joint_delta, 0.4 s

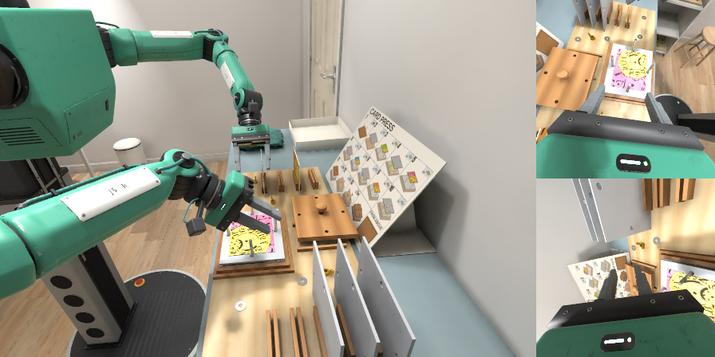R joints 57 64 -84 127 11 -63 -8, 574 -283 990, 79 0 -61, -61 0 -79, 32. L joints 85 33 -110 104 -75 28 -35, 539 -15 977, 0 -70 -72, -100 -1 0, 75. Torso joints 740. Base. Camera 575 -731 1360, 0 86 -51, 100 -5 -7

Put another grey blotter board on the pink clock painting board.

R629515524388865505262500 B500500500
